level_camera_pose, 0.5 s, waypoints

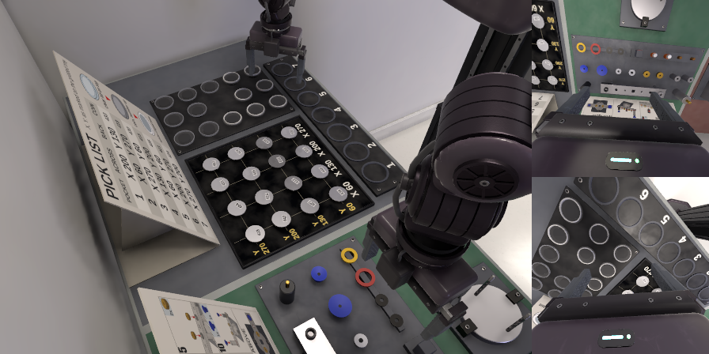R 10 629 818, -1 100 -1, 96 1 -29, 110. L 161 505 211, 0 100 0, 47 0 -88, 110. Base. Camera 742, -2 79 62, 100 2 0
R503657455499600499596501471110 L540626303500600500547500412110 B500500500

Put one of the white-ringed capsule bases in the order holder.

R504657456500600500596500471110
